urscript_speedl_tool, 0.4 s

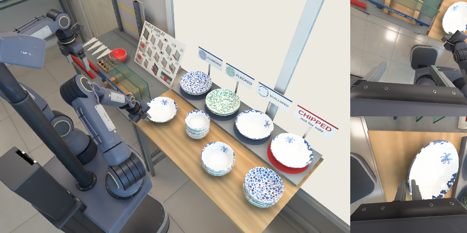R -207 1037 838, 32 91 27, 68 -42 60, 13. L -492 702 906, 0 100 0, 83 0 -56, 110. Base. Camera 1084, -4 78 63, 100 5 0

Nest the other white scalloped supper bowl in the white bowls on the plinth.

speedl(in_tool([0.002, 0.000, 0.000, 0.00, 0.00, 0.00]), a=5) # right
rq_move(255) # right
speedl(in_tool([0.000, 0.000, 0.000, 0.00, 0.00, 0.00]), a=5) # left
rq_move(0) # left
set_base([0.000, 0.000, 0.000])
